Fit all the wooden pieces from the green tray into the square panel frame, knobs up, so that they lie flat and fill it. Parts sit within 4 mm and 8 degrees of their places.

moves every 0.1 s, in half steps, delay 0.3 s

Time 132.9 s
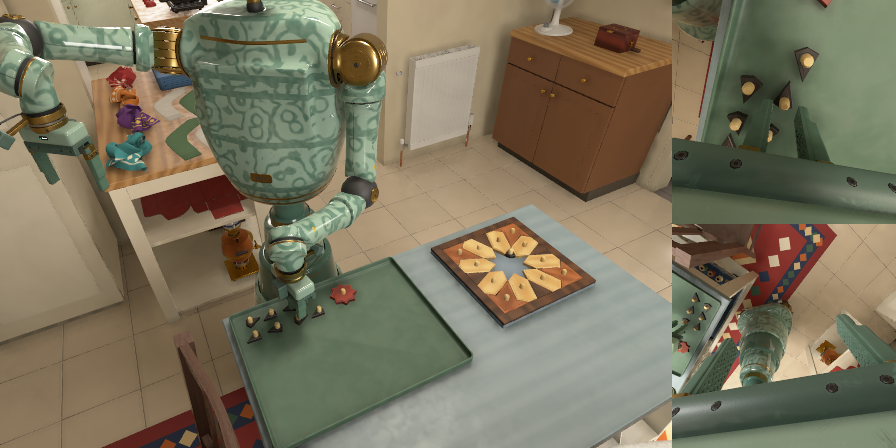C539 R364623434499600499403499526110e325569491 L466709421500600501559501419026e505666477

L498516498498500500500
hold
hold
L500504496500500500474
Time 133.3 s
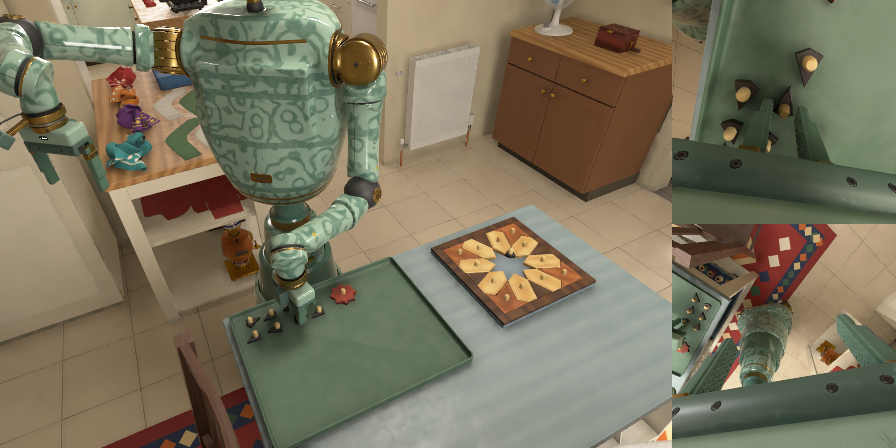C539 R364623434499600499403499526110e325569491 L466714421500600501559501419026e507665476

hold
hold
hold
L500502496
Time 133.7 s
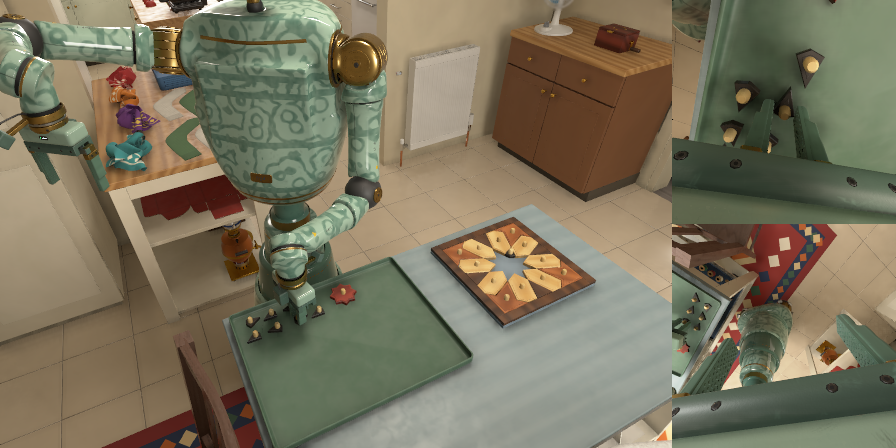C539 R365623434499600499403499526110e325569491 L466715421500600500559500419011e508666476

L500484496
L504464498
L526454497502502500500
L556454494502504498500
L586470493502512498500
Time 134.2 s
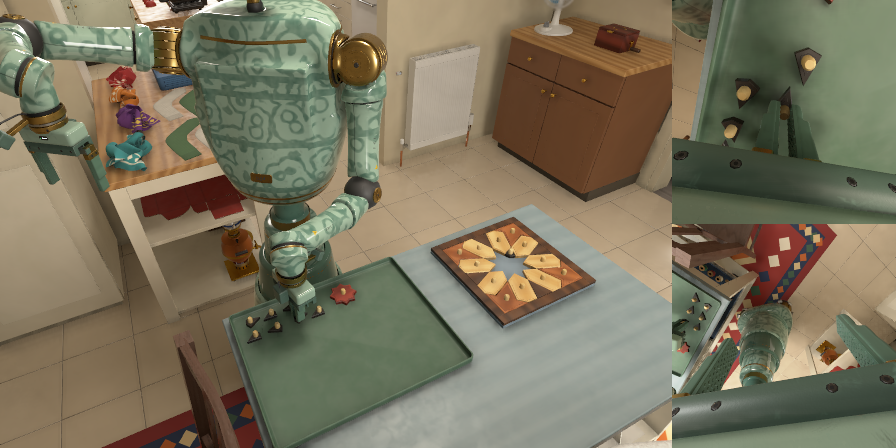C539 R365623434499600500403499526110e325569491 L467712421500600500559500419011e507666477

L606490492500518498500
L614504496500522500500
L614506498502522500500
L615506499502520500500
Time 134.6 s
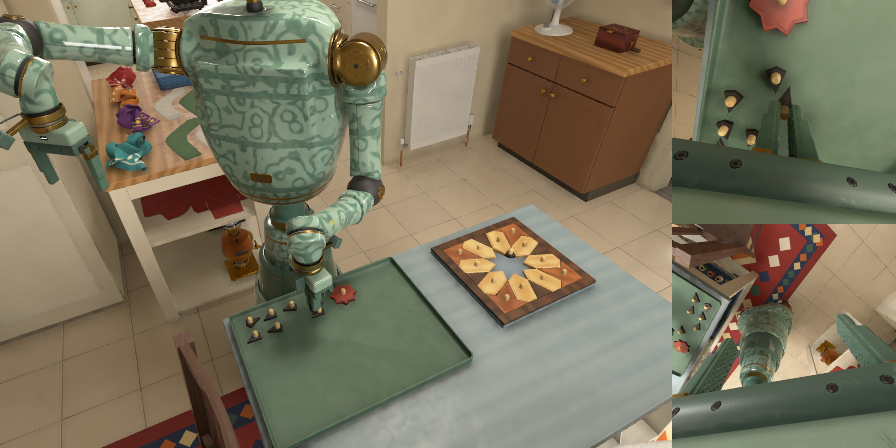C539 R364623434499600499403499526110e325569491 L480703420500600501554500416011e509666479

L615504503500520498500
L614504508500522498500
L614504510500522500500e585472555
L614504512500520500500e575470558
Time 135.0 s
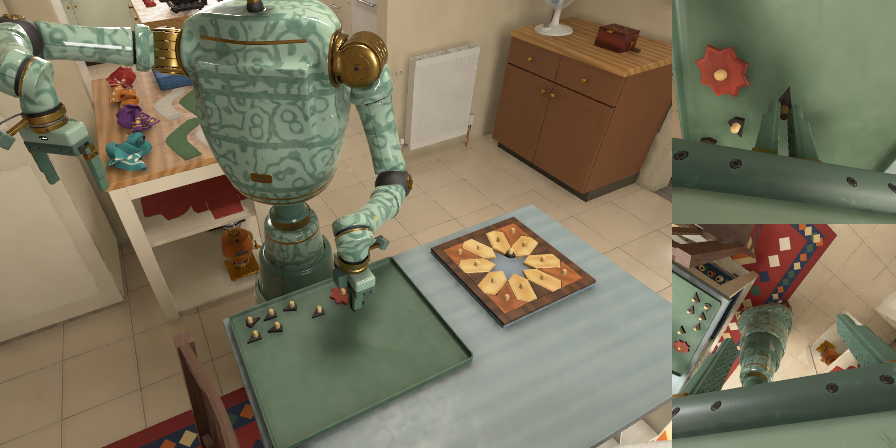C539 R364623434499600499403499526110e325569491 L504703421500600501541501409011e527664482

L614504516500520498500e569466561
L613504518500520498500e565464563
L611504522500522500500e557464564
L611504526500522500500e547466565
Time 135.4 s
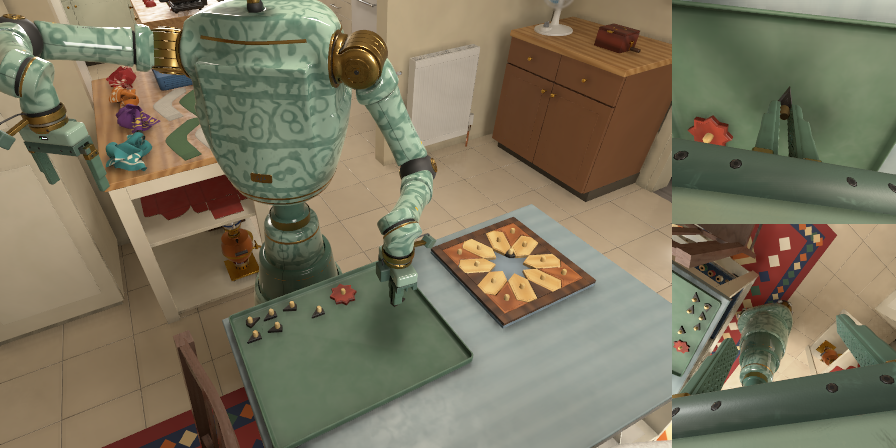C539 R365623434499600499403499526110e325569491 L527703424500600500526500404011e543659489

L612504528502522498500e539466564
L610504530502520498500e533468561
L608504534500520498500e527470559
L607504537500520500500e520474558
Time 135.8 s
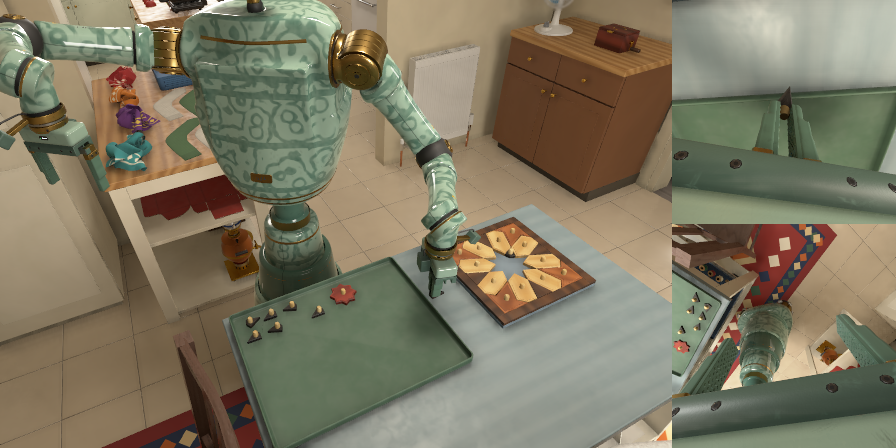C539 R365623434499600499403499526110e325569491 L551703429500600500511500401011e554653497

L607504539500522500500e518474552
L605504543502522498500e515476549
L604504547502522498500e511476545
L602504549500520498500e510478539
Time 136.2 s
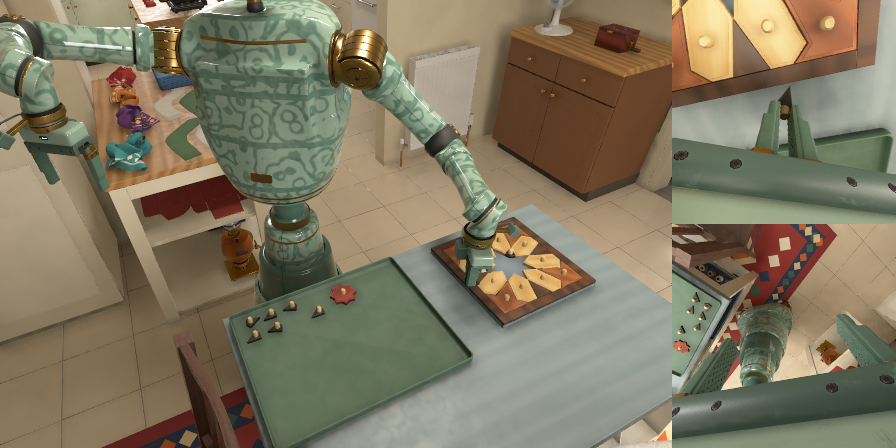C539 R365623434499600499403499526110e325569491 L573703436499600500496500400011e560647504

L600504549500520498500e510480535
L594506550500522500500e509484527
L584508547502520500500
L564516535502514498500
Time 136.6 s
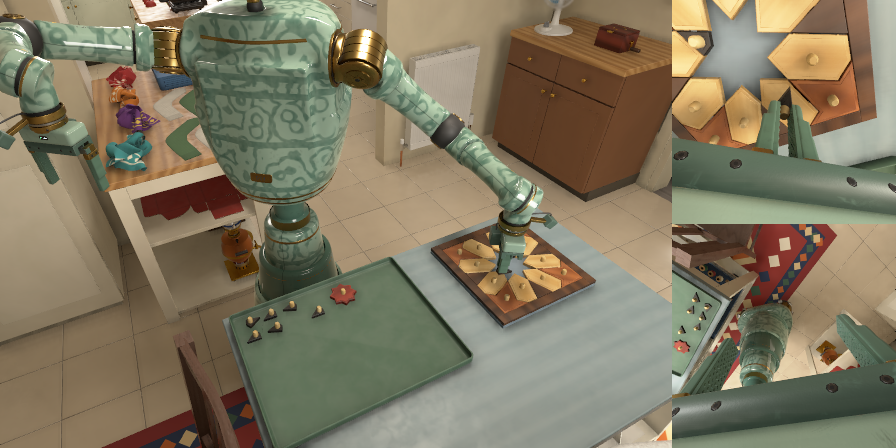C539 R365623434499600499403499526110e325568491 L595703446500600500481500402011e564642509

L543522525
L519518512
L504510504500502500500
hold
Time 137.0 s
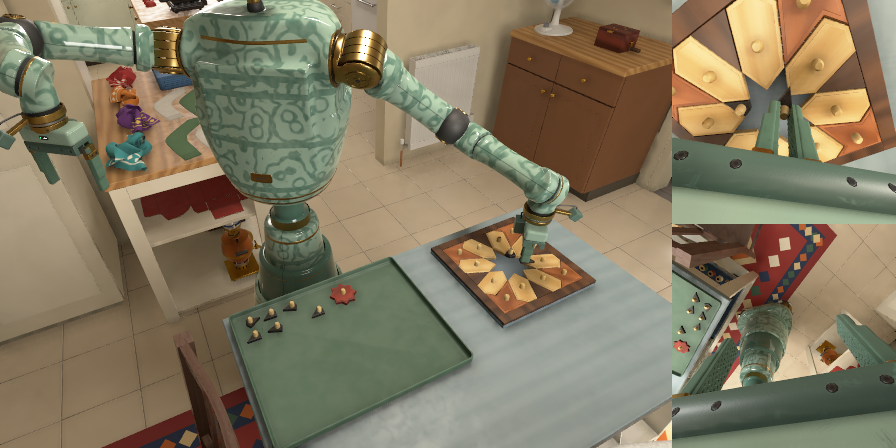C539 R365623434499600499403499526110e325569491 L611705455500600500469500405011e567639509

hold
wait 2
L499502494
L499500494
hold
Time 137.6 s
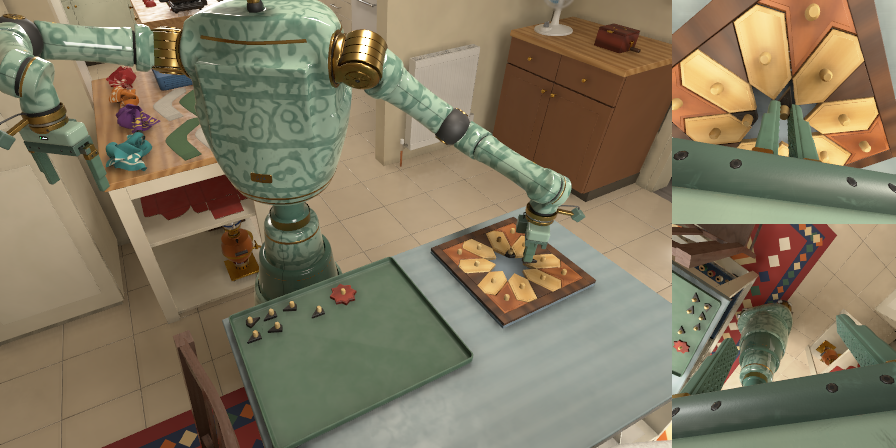C539 R365623434499600499403499526110e325569491 L613706457500600500468500405011e567639509

hold
hold
L498514498
L498526496500500502500
L498528496
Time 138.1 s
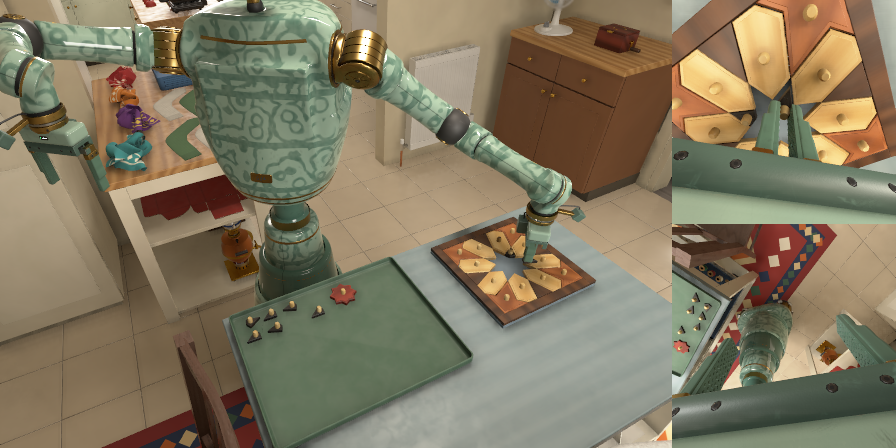C539 R365623434499600499403499526110e325569491 L613706456500600500468500405011e567639509

L500522496
L500520498
L500520498
L502514496
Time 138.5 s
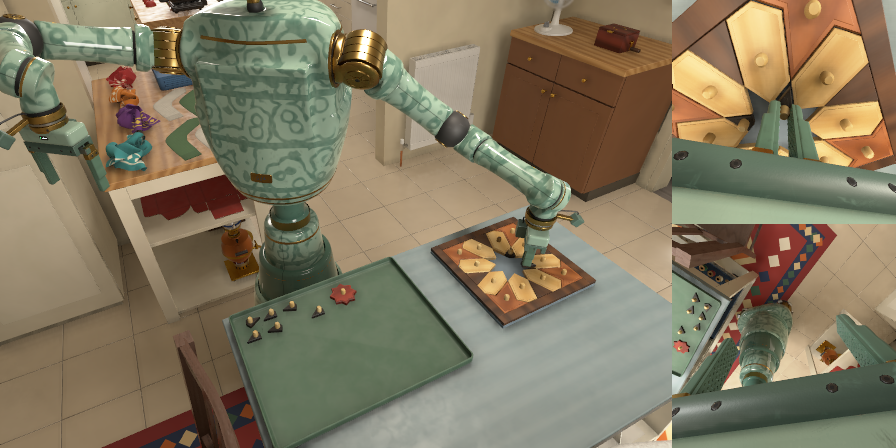C539 R365623434499600500403499526110e325569491 L613709456499600500468500405011e566640507

L504510496
hold
hold
L500504496500502500510
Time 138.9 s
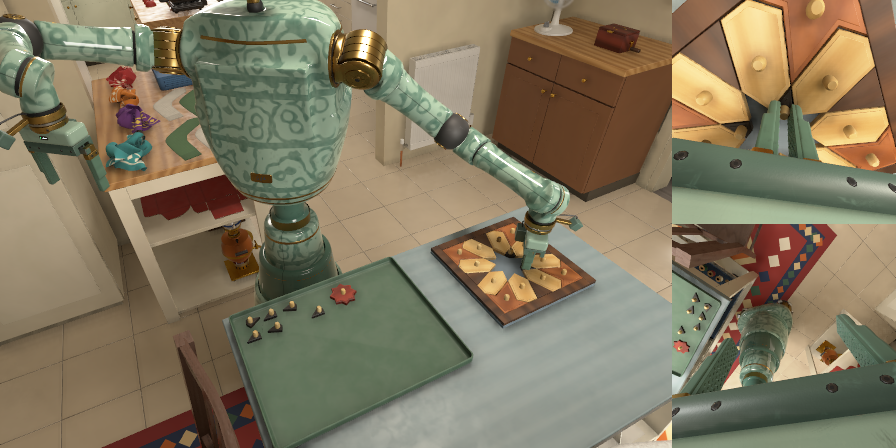C539 R365623434499600499403499526110e325569491 L613712456499600500468500405011e566641506

L500504496500502500508
L500504498500500500500
L500502498
L500498498
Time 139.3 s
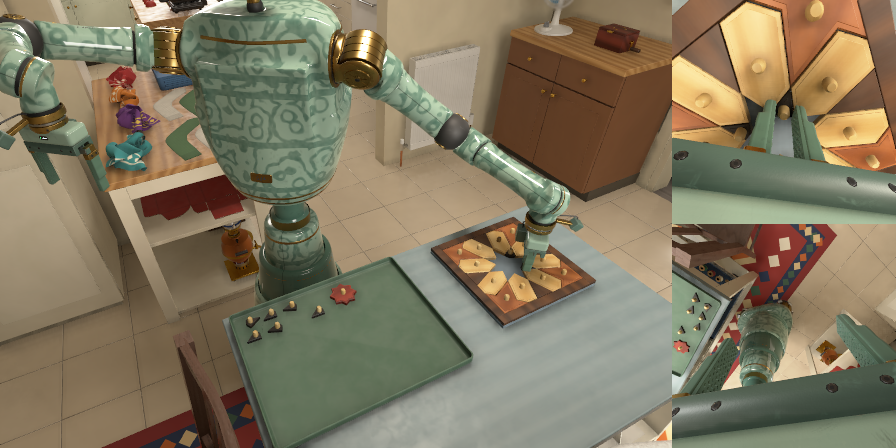C539 R365623434499600499403499526110e325569491 L613713456499600500468500405020e566641506

L498482496
L489468495
L463466490500504500500
L432474483500510500507e483504548
L409488478500518502500e475512547
